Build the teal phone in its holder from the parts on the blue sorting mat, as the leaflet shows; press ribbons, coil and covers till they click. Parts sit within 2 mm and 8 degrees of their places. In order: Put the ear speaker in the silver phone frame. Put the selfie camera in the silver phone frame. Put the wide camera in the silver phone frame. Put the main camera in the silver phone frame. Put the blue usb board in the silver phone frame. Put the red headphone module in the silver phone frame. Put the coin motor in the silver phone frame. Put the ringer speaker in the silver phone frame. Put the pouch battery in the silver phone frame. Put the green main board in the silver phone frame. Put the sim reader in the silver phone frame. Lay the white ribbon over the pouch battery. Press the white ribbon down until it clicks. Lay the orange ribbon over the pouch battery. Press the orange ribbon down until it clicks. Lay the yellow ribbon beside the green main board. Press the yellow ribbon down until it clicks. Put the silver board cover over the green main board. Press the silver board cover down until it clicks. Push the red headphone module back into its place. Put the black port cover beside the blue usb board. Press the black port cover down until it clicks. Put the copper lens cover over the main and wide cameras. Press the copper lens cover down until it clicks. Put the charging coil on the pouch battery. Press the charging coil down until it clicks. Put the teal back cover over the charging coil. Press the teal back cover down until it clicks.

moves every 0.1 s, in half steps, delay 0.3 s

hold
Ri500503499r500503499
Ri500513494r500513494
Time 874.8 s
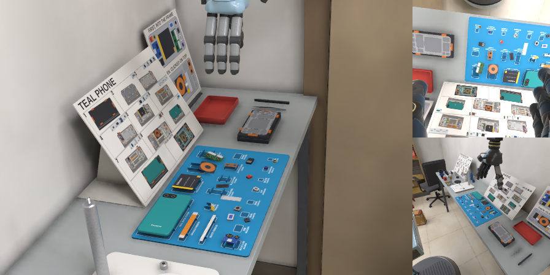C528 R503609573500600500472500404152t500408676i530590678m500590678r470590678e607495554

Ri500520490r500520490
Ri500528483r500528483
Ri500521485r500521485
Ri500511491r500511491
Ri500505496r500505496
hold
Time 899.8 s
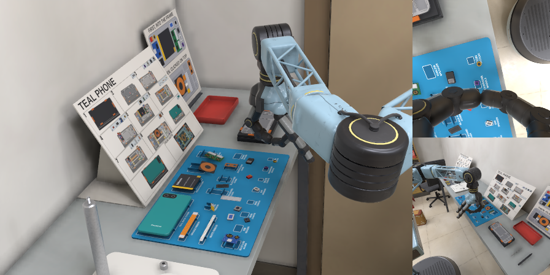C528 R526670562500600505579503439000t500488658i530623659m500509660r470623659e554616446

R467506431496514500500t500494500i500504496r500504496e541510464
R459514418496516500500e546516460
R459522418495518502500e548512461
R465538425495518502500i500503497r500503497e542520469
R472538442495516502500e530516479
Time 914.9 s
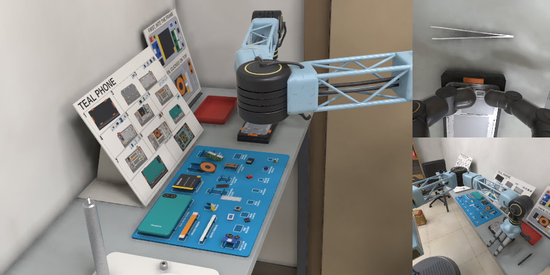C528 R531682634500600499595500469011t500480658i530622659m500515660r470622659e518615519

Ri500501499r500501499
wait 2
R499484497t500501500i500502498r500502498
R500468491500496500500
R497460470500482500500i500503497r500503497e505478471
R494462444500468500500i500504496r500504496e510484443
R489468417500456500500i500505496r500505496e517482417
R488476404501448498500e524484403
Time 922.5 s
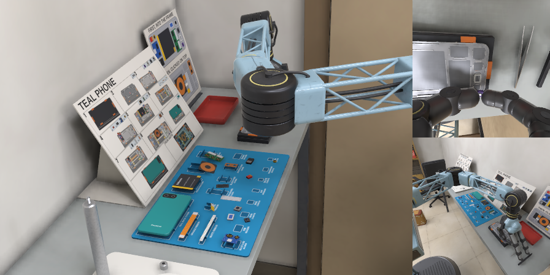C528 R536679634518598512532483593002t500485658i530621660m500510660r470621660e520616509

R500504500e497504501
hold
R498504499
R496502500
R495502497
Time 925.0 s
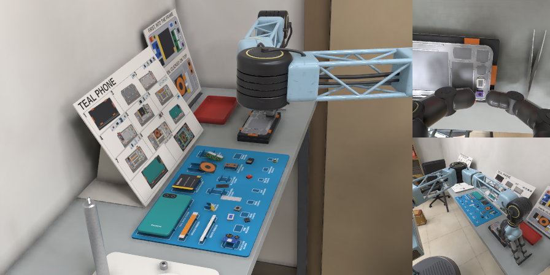C528 R535682633499600498533502595014t500480657i530621660m500517659r470621660e518607520

Rt500502500i500502498m500500501r500502498
Ri500499500m500499500r500499500
R501492498
R499478493i500499501r500499501
R494464471500506500500i500504497r500504497e507478472
R486462436500514500500e513484435
R479468406500522500500e521492401
R475476390500524500500m500501501e528496385
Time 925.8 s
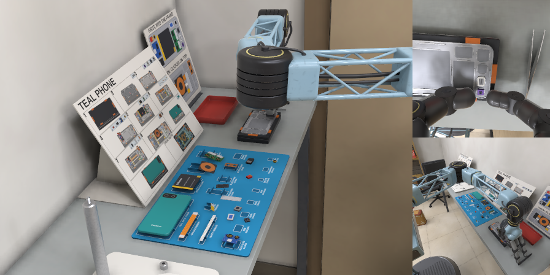C528 R535681633500600498533502595013t500480658i530621660m500517660r470621660e518606519

R475484386500526500500e536498378
R473488385500526500500e543502378
R472490382500526500500e549502384
R474492383501526498500e556502383
R474494383501526498500e561510387
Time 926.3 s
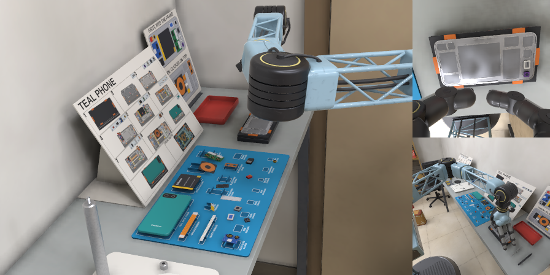C528 R530673611499600499549501587013t500480658i530624657m500517660r470624657e524603495

R473494385500526500500e563512395
R473498385498526499500e566510403
R473500385498526499500e570508409
R474500383500526500500e575510412
R474500383500526500500e577512417
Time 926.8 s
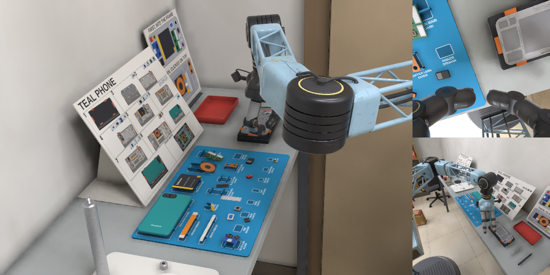C528 R524671582500600501568499574013t500481658i530624657m500517660r470624657e538606466

R473502385498526499500e575514423
R473504385498526499500e576514430
R473504385498526499500e574510438
R476508384500526500500e576514443
R471506384500526500500e573512449
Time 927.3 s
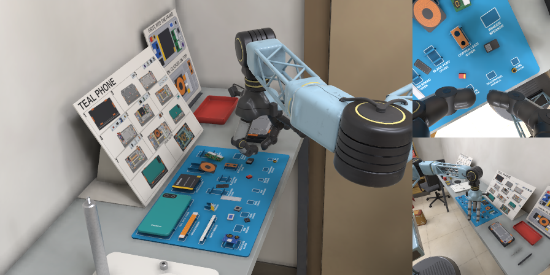C528 R517671553502600502583498556013t500481658i530624657m500517660r470624657e558609443

R475512386498526499500e568514455
R474516388498526499500e563514461
R475522395498524499500e556516467
R478526412497518501500e543514476
R486528440497510501500
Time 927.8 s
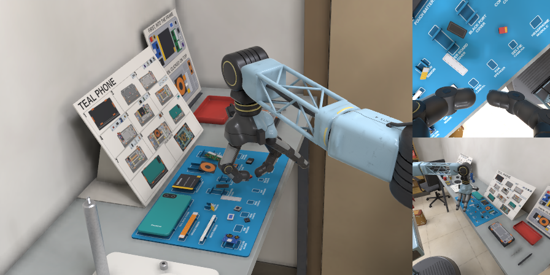C528 R510673523503600502594496535013t500481658i530624657m500517660r470624657e576613429

R492522470
R496512489
hold
hold
hold
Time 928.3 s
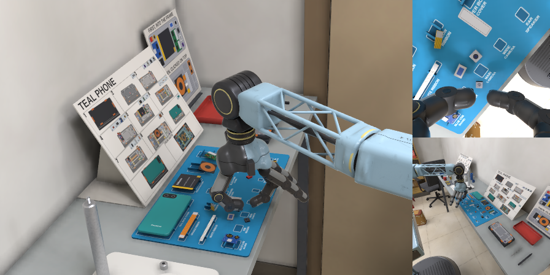C528 R506679504504600501598495522013t500481658i530624657m500517660r470624657e587617423

hold
hold
hold
R502498501
hold
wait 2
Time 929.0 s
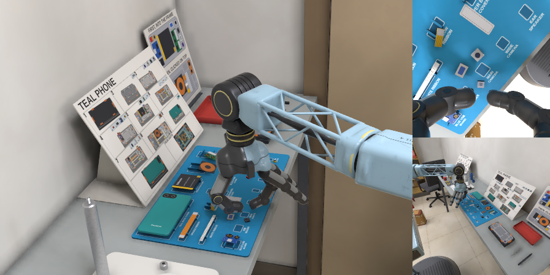C528 R506680504504600501597496522013t500481658i530624657m500517660r470624657e587616423

R502518501499500497500
R502534501e493524505
R502536501
R500526500
R502516501
R500512500
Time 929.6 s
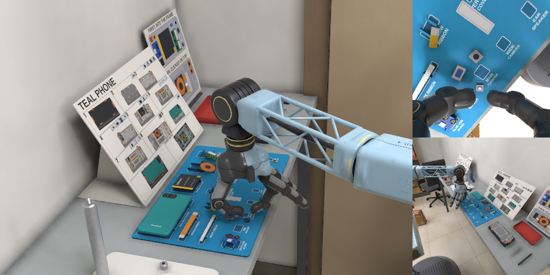C528 R506684504506600500597495522013t500481658i530624657m500517660r470624657e586618423

R500506500
hold
hold
Rt500503500m500496500
Rt500505500m500495500
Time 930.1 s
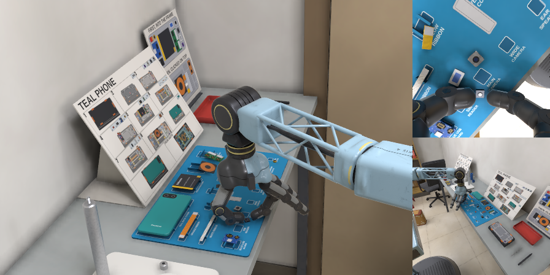C528 R506687504505600500597495522013t500481658i530624657m500517660r470624657e586621423

Rm500494500
Rt500504500m500494500
Rt500504500m500494500
Rt500499499i500499501m500498498r500499501
Ri500498502r500498502
Ri500497503m500499498r500497503
hold
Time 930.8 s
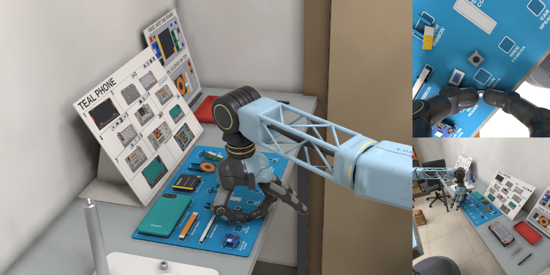C528 R506687504505600500597495522004t500485659i530624657m500512662r470624657e586620423

Rt500501500i500498502r500498502
Ri500499500r500499500
Ri500500499
R499488502r500501499
R502474505e494490504
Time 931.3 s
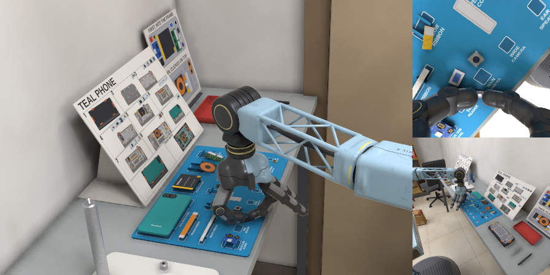C528 R506687504505600500597495522005t500483658i530622660m500511660r470622660e586621423

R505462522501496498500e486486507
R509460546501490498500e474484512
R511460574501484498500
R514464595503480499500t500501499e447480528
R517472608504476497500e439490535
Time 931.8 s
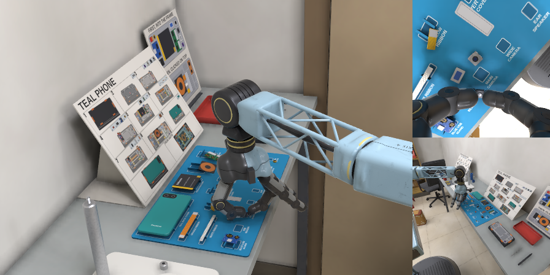C528 R507683506505600500597495523005t500484658i530617664m500512660r470619662e586619424

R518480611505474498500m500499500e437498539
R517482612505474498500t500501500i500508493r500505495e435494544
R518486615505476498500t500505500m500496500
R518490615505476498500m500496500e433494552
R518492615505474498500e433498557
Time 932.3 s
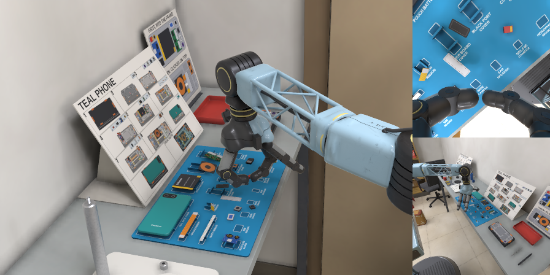C528 R510675528506600503591493540003t500484657i530617664m500511660r470620661e572615431

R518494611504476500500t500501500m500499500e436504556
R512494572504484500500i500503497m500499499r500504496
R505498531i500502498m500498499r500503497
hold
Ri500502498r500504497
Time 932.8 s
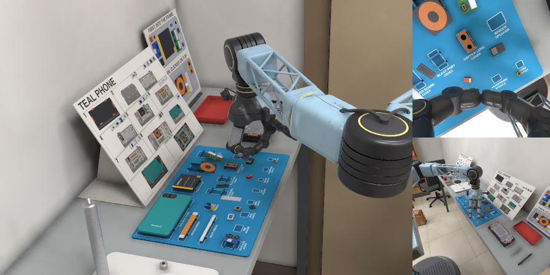C528 R514672557505600507580492559000t500488658i530621660m500508660r470620661e555613445

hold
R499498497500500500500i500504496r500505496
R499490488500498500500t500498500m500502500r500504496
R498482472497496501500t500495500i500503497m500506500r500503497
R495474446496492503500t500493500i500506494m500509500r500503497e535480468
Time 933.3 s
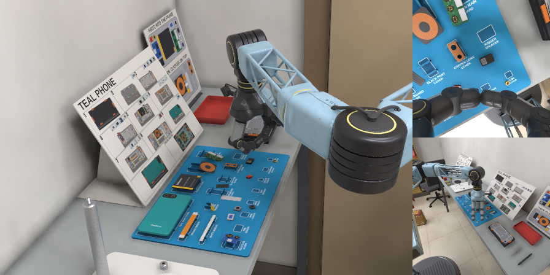C528 R515672561505600508578491561000t500488658i530619662m500508660r470620662e554613447

R490472424495488502500e547482458
R490470409495486502500e560480449
R487468403494486504500e564472449
R488476399492486503500e565476451
R486476400492486503500e559480460
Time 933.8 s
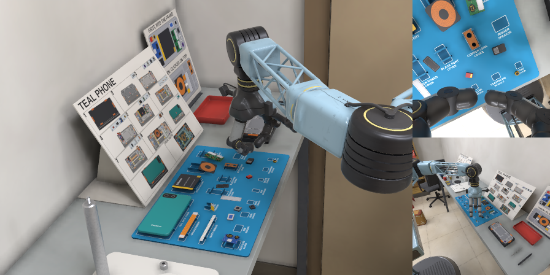C528 R514668551503600507575493565010t500482658i530618663m500516660r470624657e560610441

R489478408493486501500e554482466
R491482418495488502500e549484472
R492486438496492500500e536486480
R495490460496496500500e525490485
R497494483497498501500
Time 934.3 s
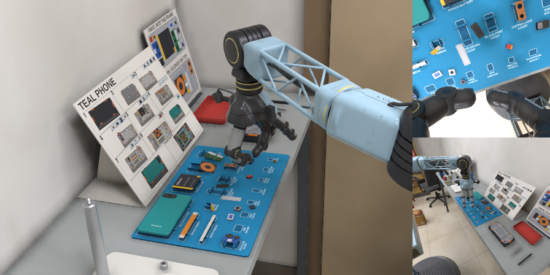C528 R511661527501600502567498574013t500481658i530619662m500517660r470625657e575605430

hold
R502500501
hold
hold
R500506500500492500500
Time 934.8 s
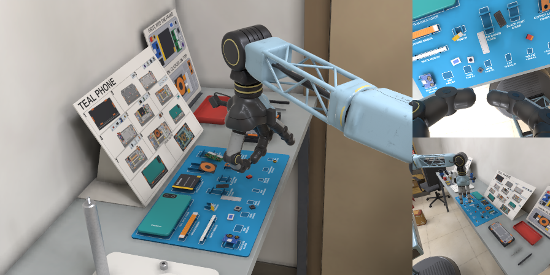C528 R509659517500600500564500577013t500481658i530619662m500517660r470625657e581603426

R500516500501480498500
R500524500501468498500e501510498
R500526500503462499500e504512497
R500526500503460499500e504514497
R500524500503460499500e503508499
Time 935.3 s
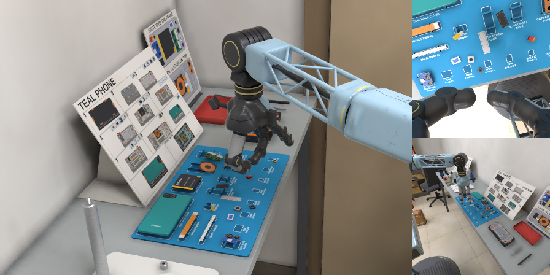C528 R509660517500600500559500581013t500481658i530619662m500517660r470625657e581603426

R502526501503462499500e503512499
R502526501502462501500e506510496
R503526499502460501500e506516496
R500526500503460499500e503514499
R500526500503460499500e503514499
